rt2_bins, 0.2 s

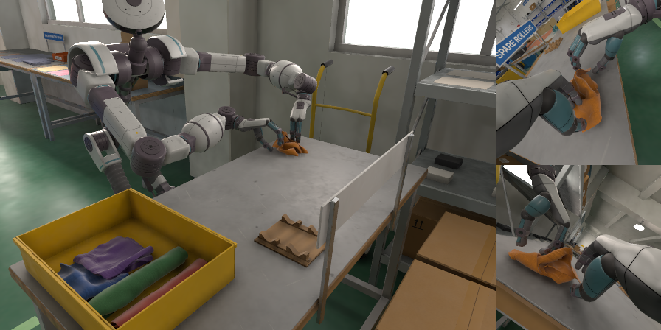R 702 252 892, 66 12 -75, 73 14 67, 40, tips 21 28 153, 30 89 154, 6 88 155. L 718 393 889, 0 0 -100, -46 89 0, 35, tips 21 -30 153, 30 -85 155, 6 -86 154. Base. Camera 1521 -954 1465, -57 71 -42, 78 63 1

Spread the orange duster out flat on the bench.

0 128 128 128 128 128 128 189 128 133 128 128 125 128 128 124 128 128 128 128 128 128 128 180 128 128 128 128 128 128 128 128 128 128 128 128
